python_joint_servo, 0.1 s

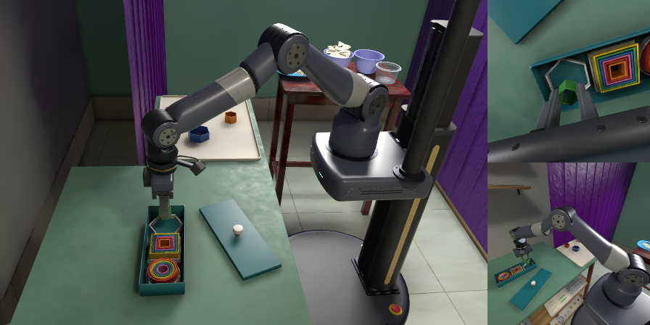R joints -25 64 44 0 72 26, 629 262 69, 0 0 -100, 1 100 0, 25. Torso joints 486. Base. Camera 581 1075 754, -14 -82 -56, -99 13 6
arm.servo_j([-0.433, 1.119, 0.770, -0.006, 1.248, 0.449])
arm.gripper.move(0.025)
torso.move(0.486)
base.move(0.000, 0.000, 0.000)

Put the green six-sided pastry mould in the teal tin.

arm.servo_j([-0.433, 1.125, 0.772, -0.006, 1.241, 0.450])
arm.gripper.move(0.016)
